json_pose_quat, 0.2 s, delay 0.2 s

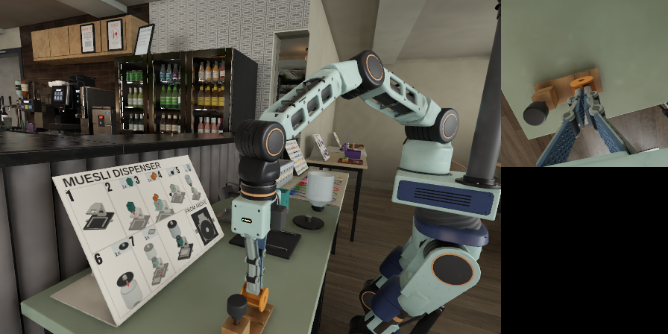R 298 584 77, 1 -6 -100, 16 -99 6, 2. Base. Camera 82 965 383, 52 -83 -17, -84 -54 5
{"arm": {"position": [0.298, 0.584, 0.077], "rotation": [0.032, 0.996, 0.080, 0.004], "gripper": 0.002}, "base": [0.000, 0.000, 0.000]}

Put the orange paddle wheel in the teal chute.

{"arm": {"position": [0.309, 0.550, 0.151], "rotation": [0.028, 0.996, 0.080, 0.004], "gripper": 0.000}}
